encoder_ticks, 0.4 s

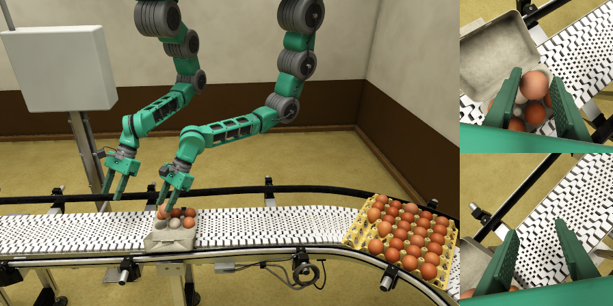R joints 26 -51 21 119 8 -60 -151, 302 -411 156, 50 -37 -79, -58 -81 1, 50. L joints -59 0 8 84 10 -66 -149, 320 -242 114, 40 -44 -81, -75 -67 0, 39. Torso joints 250. Base. Camera 1115 -31 775, -86 1 -50, 3 100 -3
2339,1468,2283,3403,2136,1363,331,50,1378,2044,2137,3008,2165,1295,351,39,250,0,0,2048

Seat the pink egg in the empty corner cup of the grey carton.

2339,1469,2283,3403,2138,1363,329,50,1376,2081,2128,2964,2196,1326,274,36,250,0,0,2048
